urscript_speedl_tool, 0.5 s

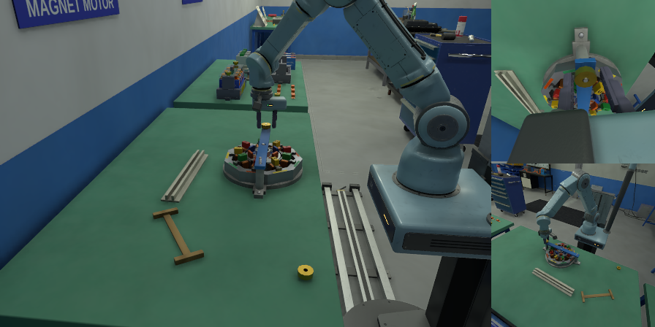R 51 397 1137, 0 100 0, 100 0 5, 37. Base. Camera 498, 0 43 90, 100 -1 0

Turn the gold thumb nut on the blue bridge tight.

speedl(in_tool([-0.031, 0.019, 0.000, 0.01, 0.00, -2.21]), a=5)
rq_move(124)
set_base([0.000, 0.000, 0.000])
